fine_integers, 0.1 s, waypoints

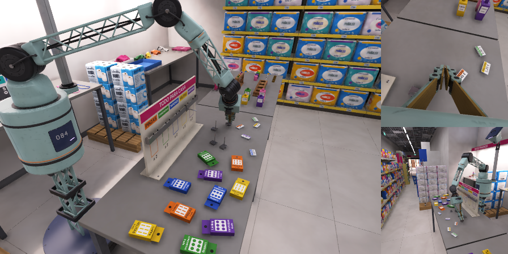R 789 690 910, -8 57 -82, 99 11 -2, 3. Base. Camera 1067 -562 1574, -36 79 -50, 91 41 -1
78907,69047,90982,-17502,-19498,-5411,322,0,0,0

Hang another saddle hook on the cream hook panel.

77668,67480,94857,-18009,-17553,-3782,0,-3,2,-1
